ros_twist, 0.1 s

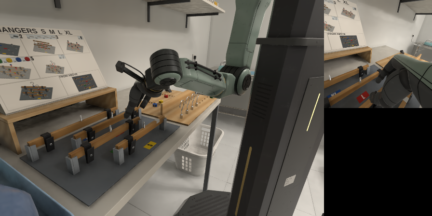R 154 424 114, 32 38 -87, 90 -42 15, 16, tips 20 32 149, 20 81 150, 8 52 89, -13 48 80. Base. Camera -430 551 346, 86 -37 -36, -39 -92 2

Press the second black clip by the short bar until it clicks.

twist: {linear: {x: -0.001, y: 0.011, z: -0.004}, angular: {x: -0.47, y: 0.23, z: 0.44}}
gripper: {position: 0.016}
thumb: {thumb_x: 0.000, thumb_y: 0.000, thumb_z: 0.000}
index: {index_x: 0.000, index_y: 0.000, index_z: 0.000}
middle: {middle_x: 0.000, middle_y: 0.000, middle_z: 0.000}
ring: {ring_x: 0.000, ring_y: 0.000, ring_z: 0.000}
cmd_vel: {linear: {x: 0.000, y: 0.000}, angular: {z: 0.00}}
